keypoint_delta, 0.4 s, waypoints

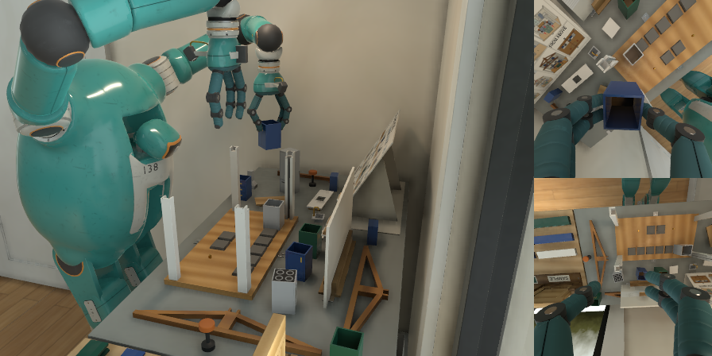R -82 198 878, 0 100 0, 31 0 95, 61, tips 0 -40 146, 12 39 147, -12 39 147. L 3 310 1244, -1 100 1, -90 0 -45, 43, tips 0 30 145, 12 -30 146, -12 -30 146. Base. Camera 584, 0 35 94, 100 1 0

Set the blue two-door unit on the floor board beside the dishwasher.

R500500500498500496501500504t500500500i500501500m500501500 L494536403509500530493500467t500485496i500512498m500512498 B500500500
